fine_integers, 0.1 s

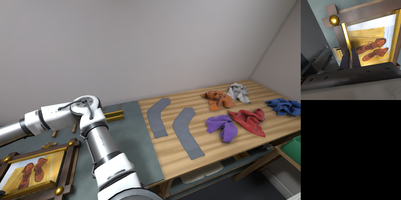R 479 438 940, 1 -4 -100, 100 0 1, 9. Base. Camera 252 -25 1425, 74 -23 -64, -30 -96 0
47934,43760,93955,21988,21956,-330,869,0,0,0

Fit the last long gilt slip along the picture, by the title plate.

47451,43739,93801,21908,21881,-385,0,-2,24,1
